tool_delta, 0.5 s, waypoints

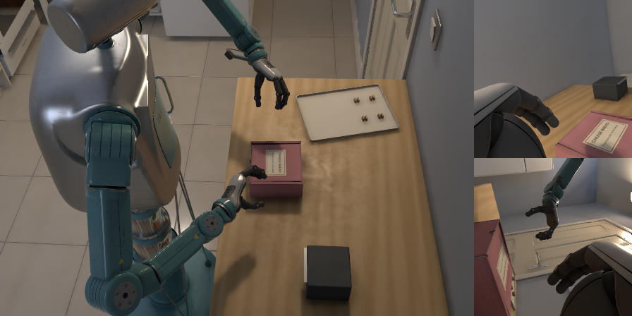R 0 1170 888, 72 60 35, 3 -53 85, 59, tips 15 10 124, 21 84 125, 4 84 125. L 37 1153 1206, -7 78 -62, -79 33 51, 60, tips 15 -9 125, 21 -84 126, 4 -84 125. Base. Camera 1309, -4 76 65, 100 5 0

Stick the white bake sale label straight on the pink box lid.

done
